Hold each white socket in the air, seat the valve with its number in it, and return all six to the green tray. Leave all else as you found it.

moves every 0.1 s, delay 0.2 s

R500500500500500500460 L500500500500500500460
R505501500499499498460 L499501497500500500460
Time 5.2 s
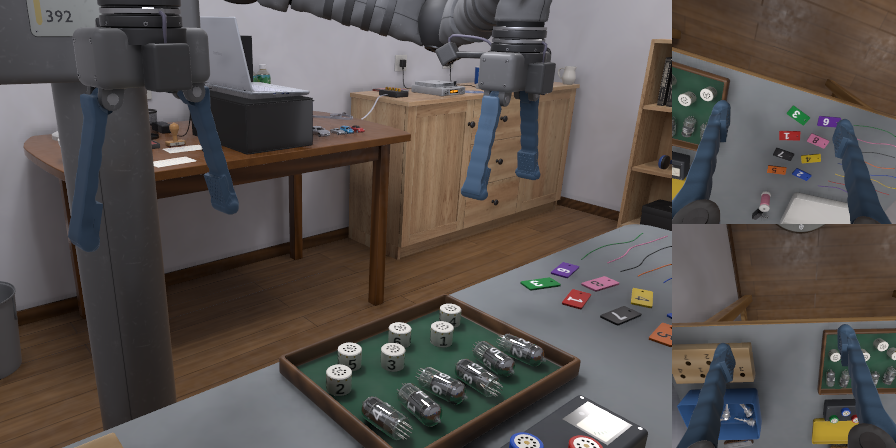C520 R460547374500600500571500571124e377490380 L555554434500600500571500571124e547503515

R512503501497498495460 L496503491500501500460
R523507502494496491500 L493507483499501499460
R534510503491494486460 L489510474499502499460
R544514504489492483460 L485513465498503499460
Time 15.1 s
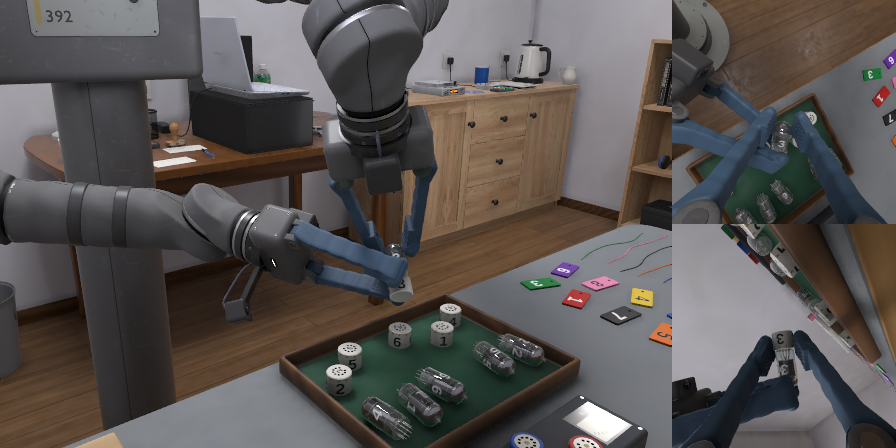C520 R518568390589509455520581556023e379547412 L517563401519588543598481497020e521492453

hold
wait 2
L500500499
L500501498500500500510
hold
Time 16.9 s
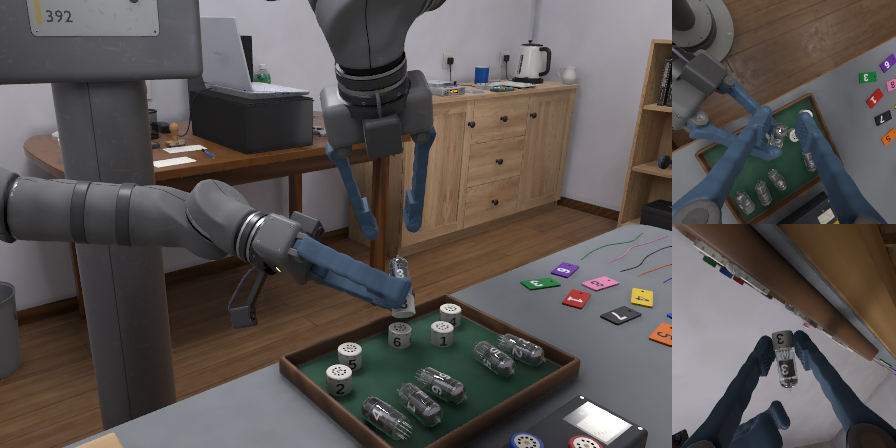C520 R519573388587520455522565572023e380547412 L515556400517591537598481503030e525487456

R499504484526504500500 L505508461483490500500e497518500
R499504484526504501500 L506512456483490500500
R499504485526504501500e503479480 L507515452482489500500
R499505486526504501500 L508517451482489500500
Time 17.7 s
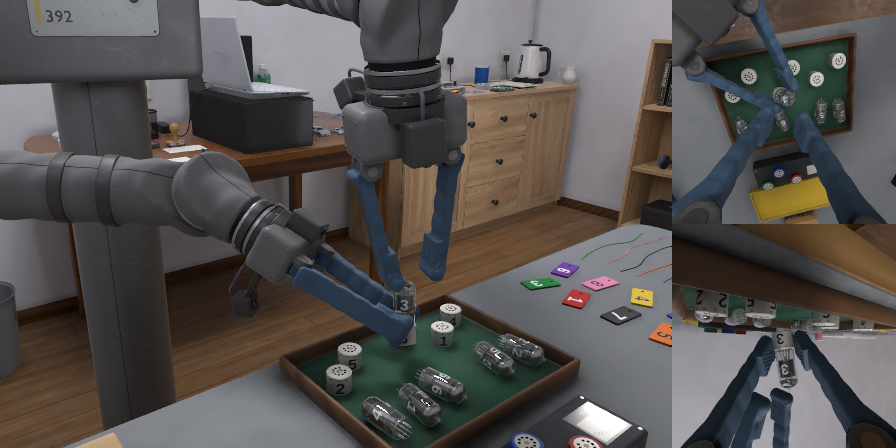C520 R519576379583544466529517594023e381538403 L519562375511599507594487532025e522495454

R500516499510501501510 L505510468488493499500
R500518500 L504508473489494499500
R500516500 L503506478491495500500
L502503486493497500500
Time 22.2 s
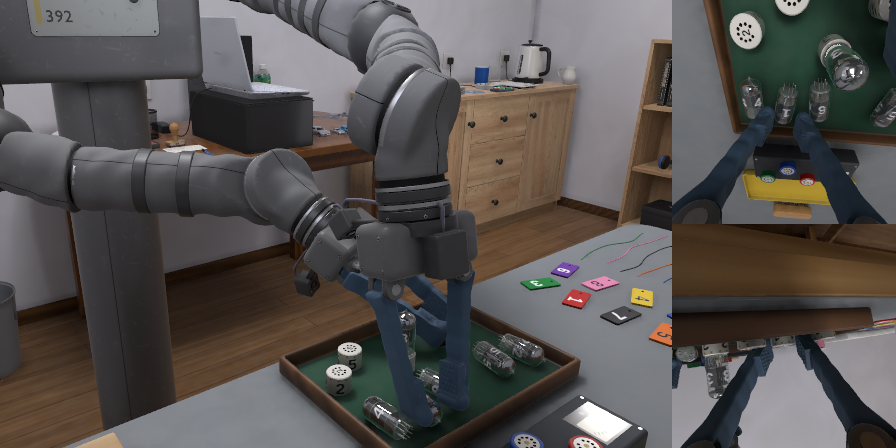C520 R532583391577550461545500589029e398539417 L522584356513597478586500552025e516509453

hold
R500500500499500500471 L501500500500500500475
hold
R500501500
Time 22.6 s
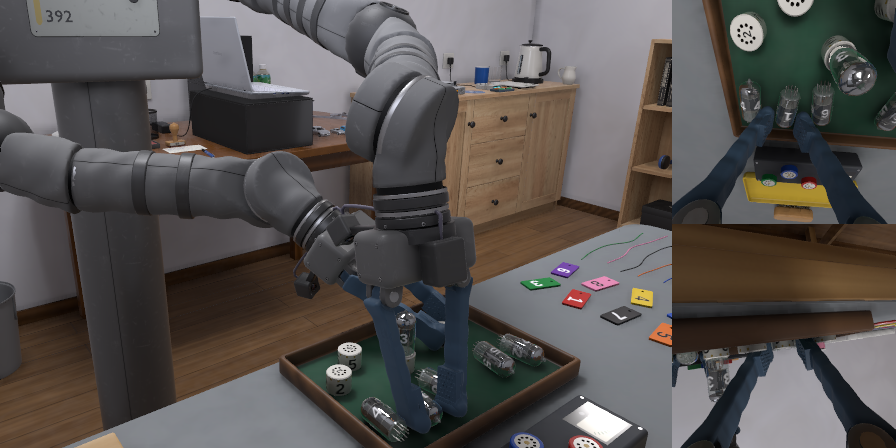C520 R532583391577550461545500589029e398540418 L522585356513597478586500552025e515509453

hold
hold
hold
hold
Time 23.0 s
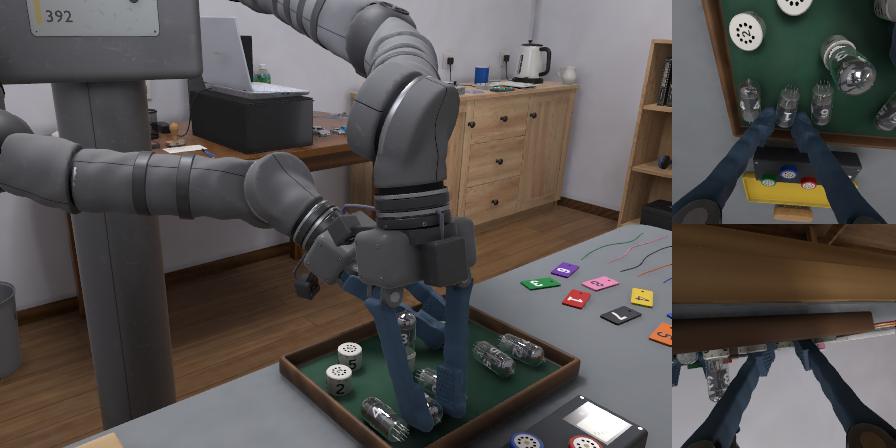C520 R532583391577550460545500589024e398540418 L522585356513597478586500552020e515509453

hold
R500494500 L500494500
R499488500501500500500 L500487500
R499480502503500500500 L501478497498502502500
R497476505506499499500 L501473495496504506500
R494475510512497499500 L501469491493507511500
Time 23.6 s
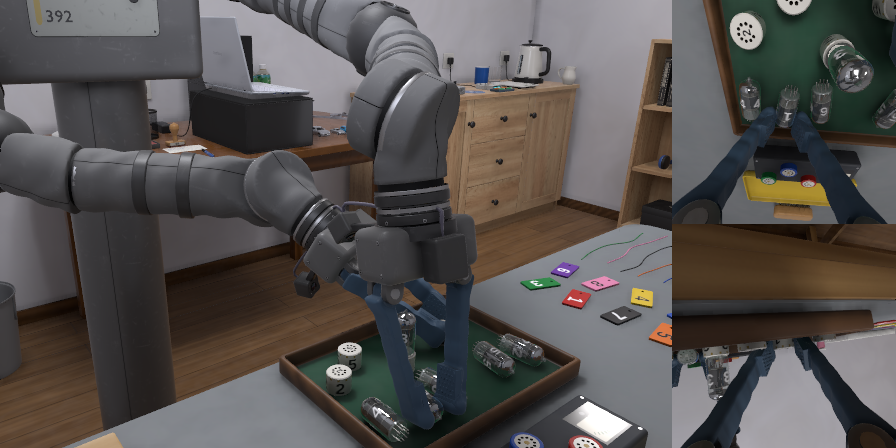C520 R531582391577550461545500589023e398540418 L522584356513597478586500552020e516509453

R490476513517495498500 L501467488491509515500
R486476513521494498500e479490473 L499465487489511517500
R483476511522494497500e476488470 L498463488488511518500
R481477508523493497500 L496462490488511519500
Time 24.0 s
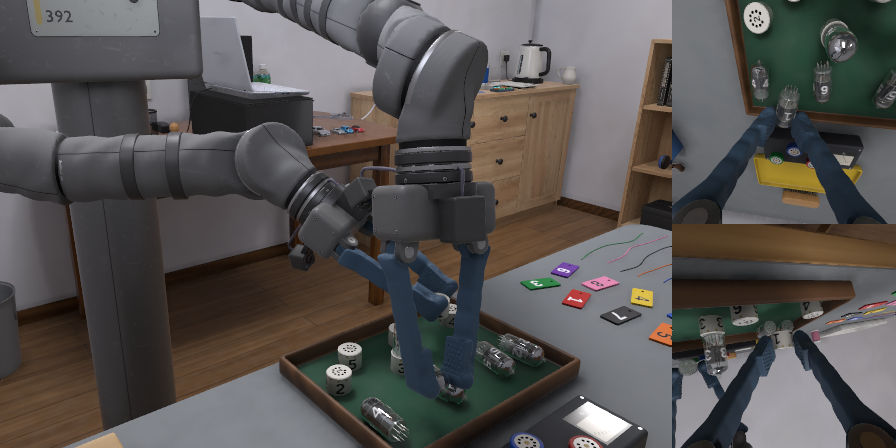C520 R530575393578553467544490589023e395538413 L522575354503596472588511546020e519506455

R480478505523493497500 L494462492488511519500
R479479501523493497500 L492463494488512519500
R478479498523493497500 L489463496487512519500
R477480494523493497500 L488465498487512519500
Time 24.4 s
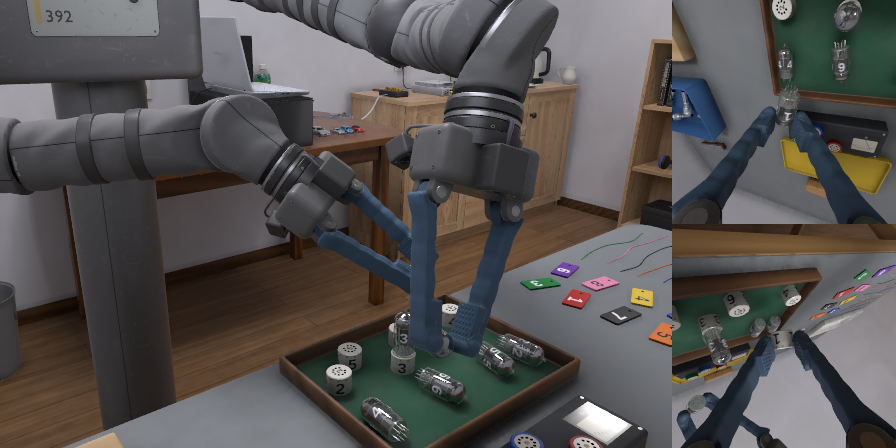C520 R524568396582556486537468587023e387535404 L521563350480590461588534532020e523505458

R476480491523493497500 L486466500488511519500
R476482487524494497500 L485470503488511519500
R477482484524494497500 L483473506488512519500
R478483481524494497500 L483477508488512520500
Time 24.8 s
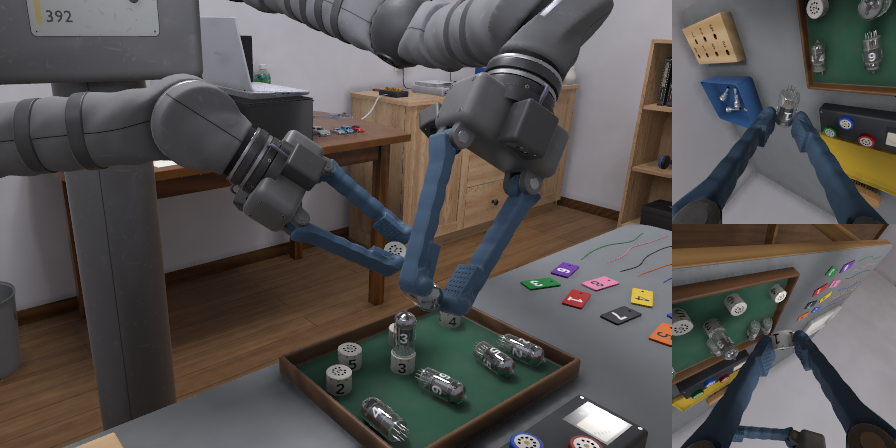C520 R517562395584555505530446579023e379530396 L517552349457578454582554515020e524506460

R479483480523493497500 L482480510488512520500
R480484477523493497500 L480486513488512519500
R482485476523494496500 L479491515488511519500
R485487476522494496500 L479497517488511519500
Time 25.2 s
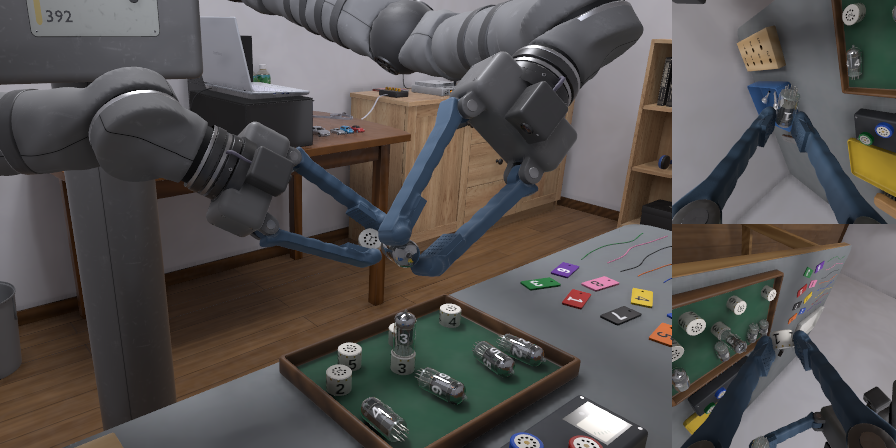C520 R510556390584549524524427564023e374527392 L512544351437560451570571497020e524508461

R487489477520495497500 L480502518489511518500
R490491480517495497500 L483506517491509515500
R493492484513496498500 L486507514493507511500
R496495490 L491506509
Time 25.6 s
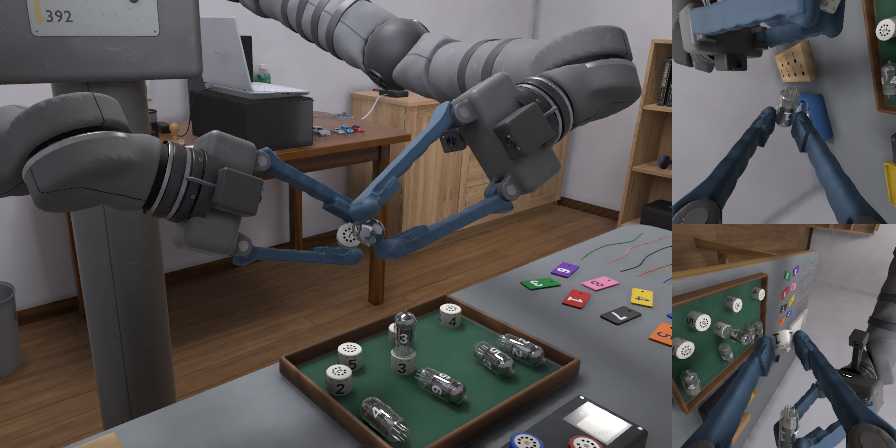C520 R505552382583538540518413546023e375527393 L505542356421539453553582480020e522515462

hold
hold
hold
hold
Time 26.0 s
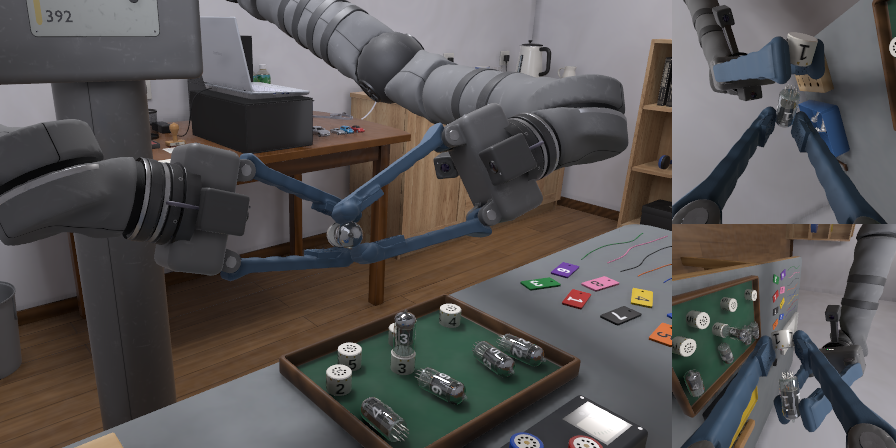C520 R503550378582532547515408537023e380525393 L502544360415529456544585472020e520518463

L499501504499500501500
L499502508e501514511
R500500500501500500500 L499503511e501518515
L499504512e500518514
L499504510
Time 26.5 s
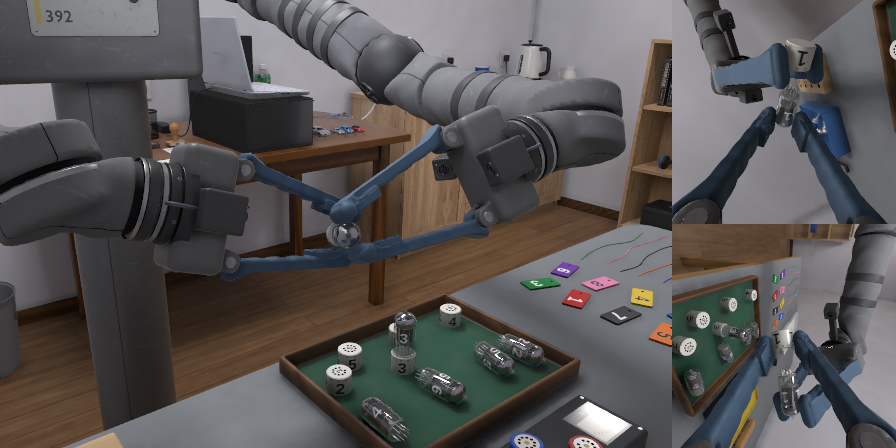C520 R503550378582532547515408537023e380525393 L502544361415528456543585471020e520520464

L500503508
L500503506
L500501505
L500502504
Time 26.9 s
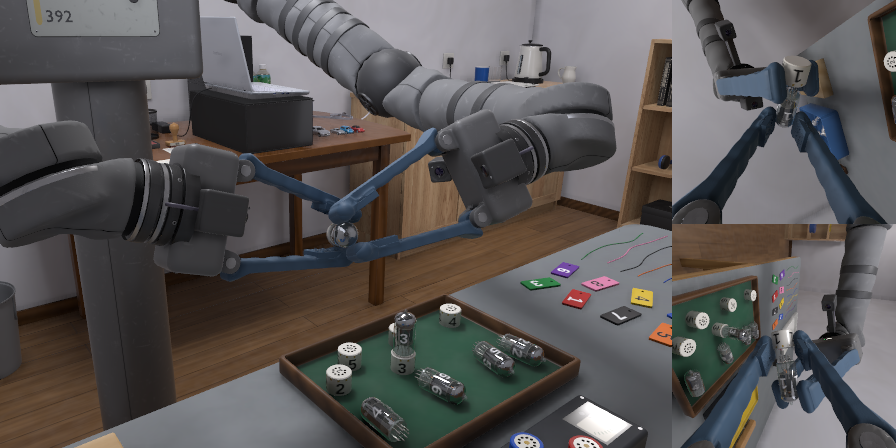C520 R503550378582532547515408536023e380525393 L501545364415528456543586471020e520524468

L500502504
L500503504
L500504505
L501505506
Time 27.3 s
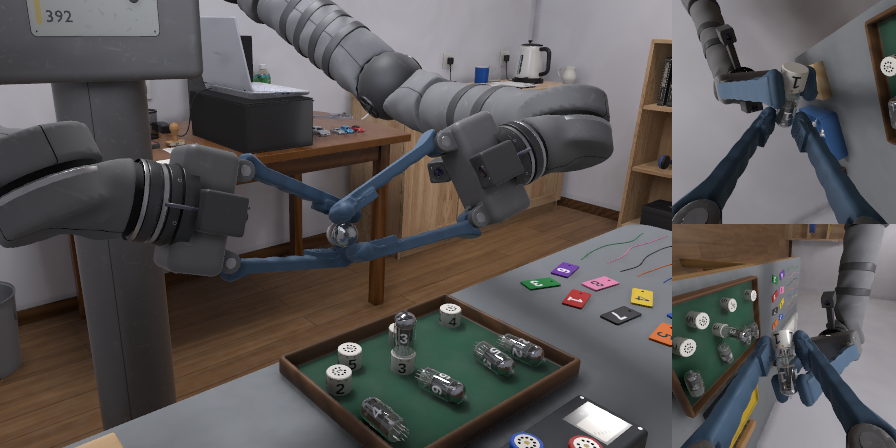C520 R503550378582532547515408536023e380525393 L501546365414528456543586471020e520526469

L501505507
L501505506500500499500
hold
hold
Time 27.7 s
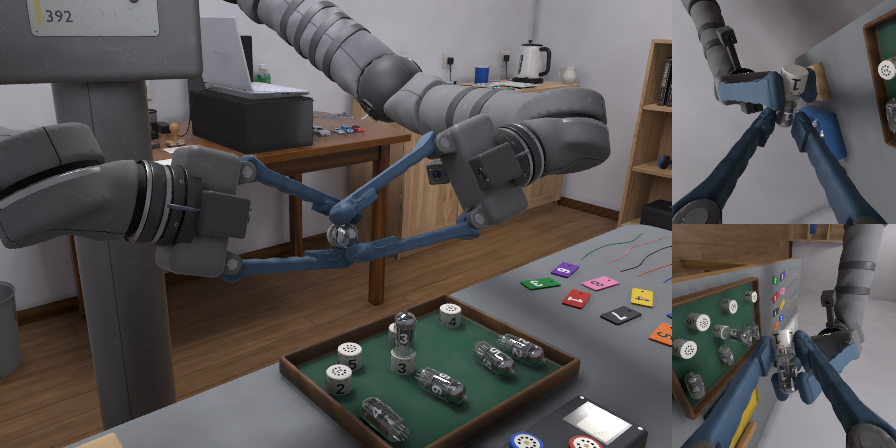C520 R503551378582532548515408536023e380525393 L501546367415527456542586471020e521527471

hold
hold
L500506507
L501508510501500499500
L501510513
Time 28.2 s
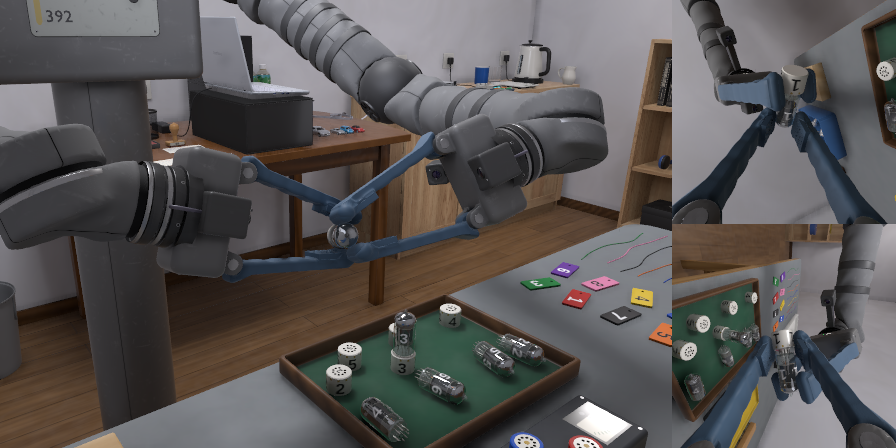C520 R503551379582532548515408536023e380526393 L502547367415527455543585471020e521527472

L501511513
L500511512
L500510511
L500509510
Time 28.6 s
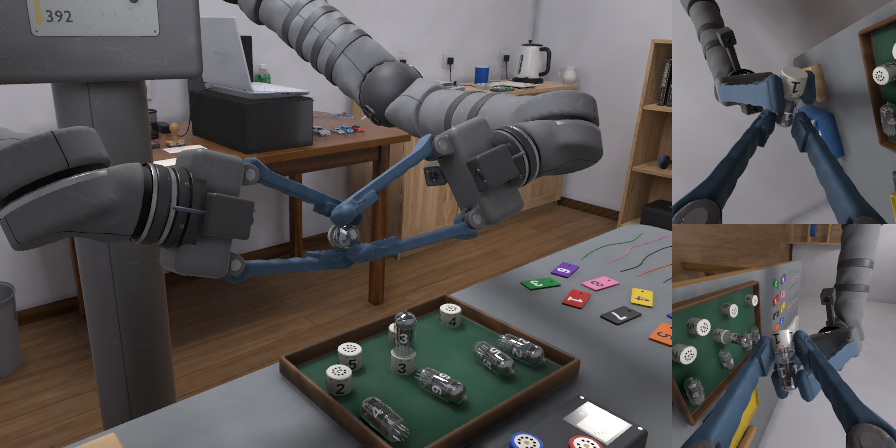C520 R503552380581532549515408536023e380526394 L502547369415527454543586471020e522529475

L500508507
L500505503
L499501499501502499500
L498497494
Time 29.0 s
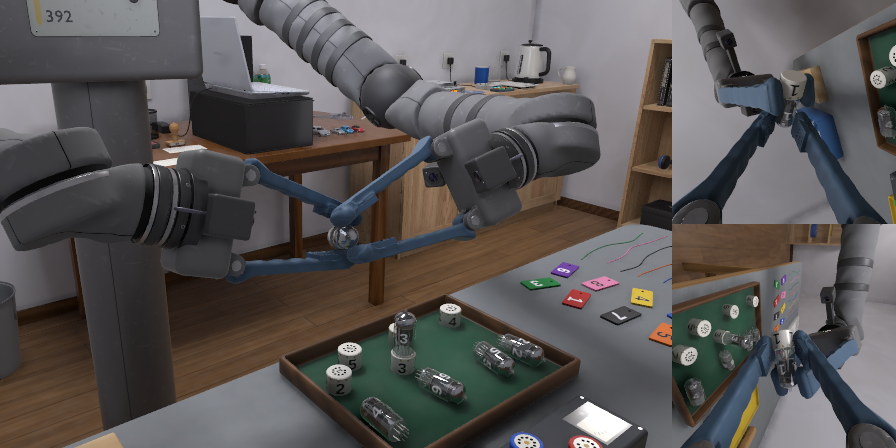C520 R503552380581532549515408536023e380526394 L502548370415527454543586471020e522530476

L498495492
L498495492500501500500
L499495494500501500500
L499497496
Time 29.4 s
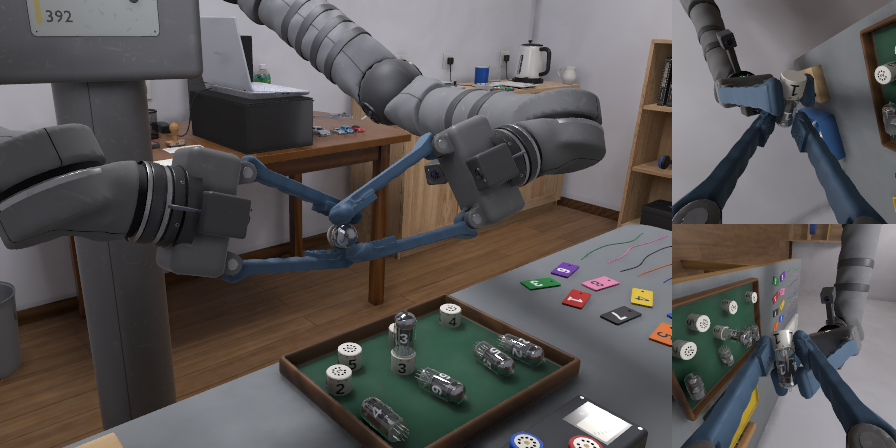C520 R503551378582532548515408536023e380525393 L501547368415528456543586471020e521528473

hold
hold
hold
L500500500
L500501501500499500510
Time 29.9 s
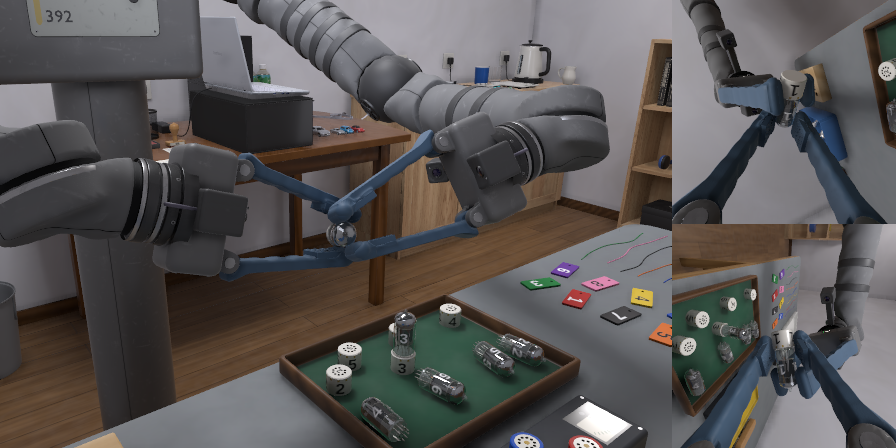C520 R503550377582532547515408536023e380525393 L501546367414528456543586471020e521527471

L500501502500499500507
hold
L500501501500500500500
R500501501 L501500499
R499503505499501500500 L502498495
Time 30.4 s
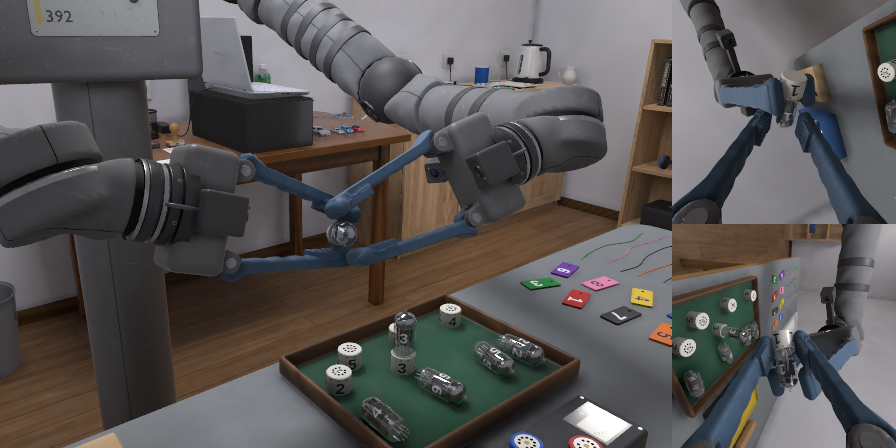C520 R503550378582532547515408536023e380525393 L501546367415528456543586471030e521527472

R498505510498501500500 L502495490
R499505513492502501500 L503494486501499499500
R501504514486503502500 L504493483502497497500
R506505513480505502500 L506495484505493493500
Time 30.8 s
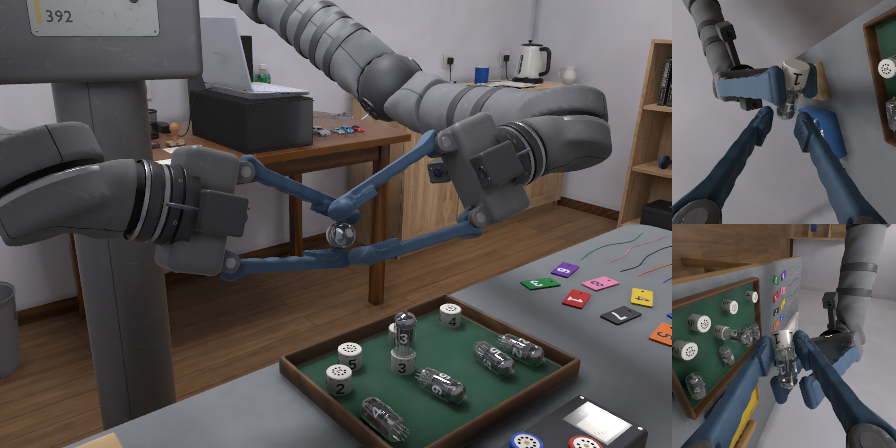C520 R502551379583532546515408537023e378526393 L502546366415528456543586471027e521526470

R512506512477506502500 L507497486507490489500
R518509511476506502500 L509501490509488487500
R523510510475506503500 L510504493509486486500
R526513509475506503500 L512507495510486486500
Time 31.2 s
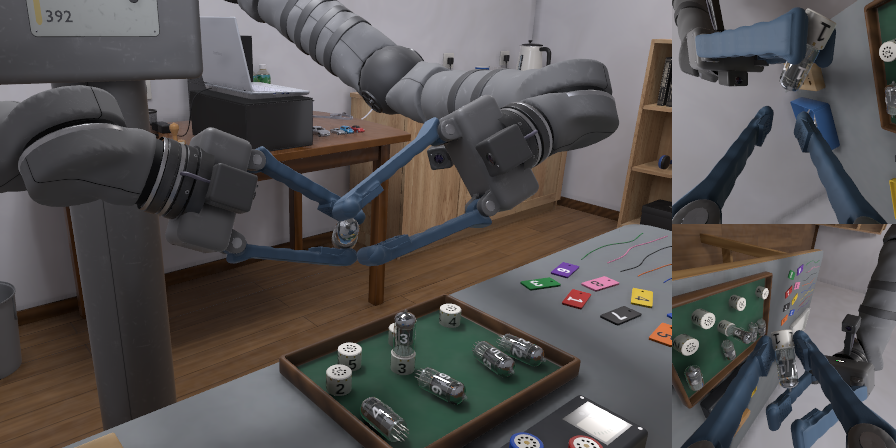C520 R505553383584543534520418554023e373528392 L503544361420537452551583479027e521523468

R529515508475506503500 L513509497510486486500
R532517507475506502500 L514510498510486486500
R533519506475507502500 L515512500510486486500
R533520505475507502500 L516514501510486486500
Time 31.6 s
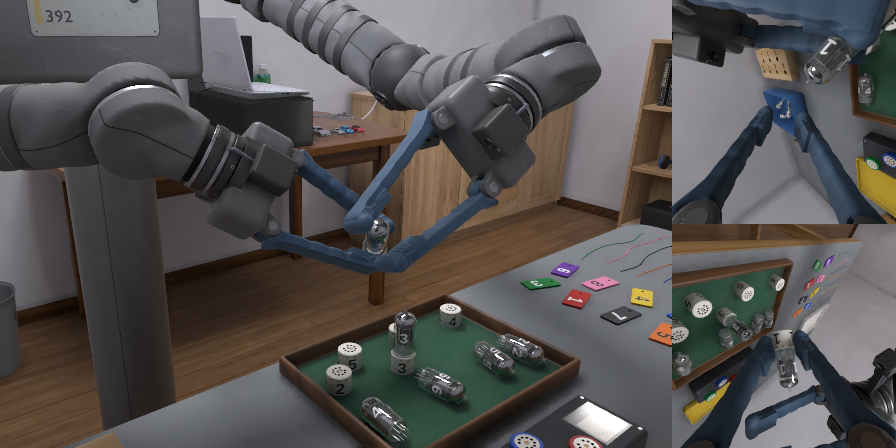C520 R513558386584552516526436573023e375526392 L507546359435553446565576497027e525523473

R533522503475507502500 L517515502510486486500
R531524502475507503500 L518516503510487485500
R529526501474507503500 L518517504510487485500
R525527501474507503500 L519517505510487485500
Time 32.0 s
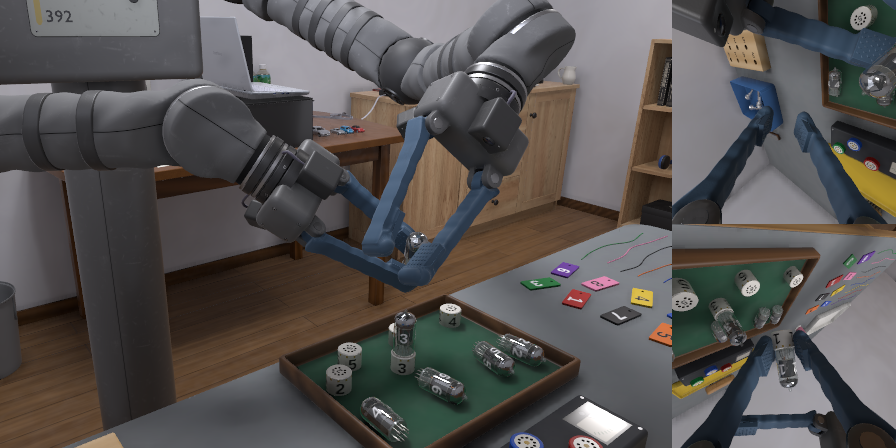C520 R523564388583556496532458585023e385526396 L512551359453568444575564515027e529521477

R520527500475507503500 L518517505510486486500
R514526499477507502500e522519534 L518517505510486486500
R509524499479507502500e517517530 L518517504510486486500
R504523498485505501500e512514524 L518515504510487486500
